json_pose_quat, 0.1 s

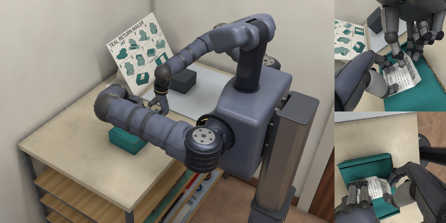R 494 -109 927, 50 50 -70, -59 -40 -70, 21, tips 15 29 124, 24 65 126, 6 65 125, -10 40 66, -21 39 59. L 557 -99 901, 1 -1 -100, -6 100 -1, 31, tips 15 -23 124, 24 -70 125, 7 -70 125, -10 -40 66, -21 -39 60. Base. Camera -250 897 1980, 42 -65 -64, -84 -54 0
{"right": {"position": [0.494, -0.109, 0.927], "rotation": [0.365, -0.828, 0.408, -0.124], "gripper": 0.021, "thumb": [0.015, 0.029, 0.124], "index": [0.024, 0.065, 0.126], "middle": [0.006, 0.065, 0.125], "ring": [-0.010, 0.040, 0.066], "little": [-0.021, 0.039, 0.059]}, "left": {"position": [0.557, -0.099, 0.901], "rotation": [0.003, -0.028, 1.000, -0.004], "gripper": 0.031, "thumb": [0.015, -0.023, 0.124], "index": [0.024, -0.070, 0.125], "middle": [0.007, -0.070, 0.125], "ring": [-0.010, -0.040, 0.066], "little": [-0.021, -0.039, 0.060]}, "base": [0.000, 0.000, 0.000]}

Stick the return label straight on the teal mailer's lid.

{"right": {"position": [0.490, -0.109, 0.927], "gripper": 0.020, "thumb": [0.014, 0.028, 0.125], "index": [0.024, 0.064, 0.125], "little": [-0.022, 0.039, 0.059]}, "left": {"position": [0.553, -0.098, 0.894], "rotation": [-0.002, -0.026, 1.000, -0.001], "gripper": 0.034, "thumb": [0.017, -0.022, 0.125], "index": [0.024, -0.071, 0.126], "middle": [0.007, -0.071, 0.126]}}
